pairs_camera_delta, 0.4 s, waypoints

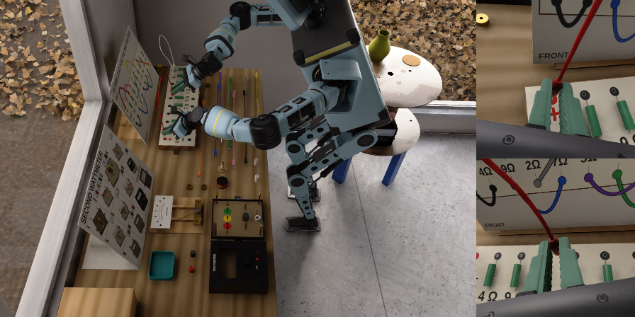R -272 -291 1990, -79 51 32, -20 -73 66, 10. L -293 -111 1895, -77 22 60, 31 -69 65, 10. Base. Camera 1420, 4 -67 -74

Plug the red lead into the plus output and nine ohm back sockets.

R: position x=+1 y=+0 z=+0 grip=-10 | L: position x=-1 y=+12 z=+14 grip=-10 | base forward=+0 left=+0 turn_left=+0.0
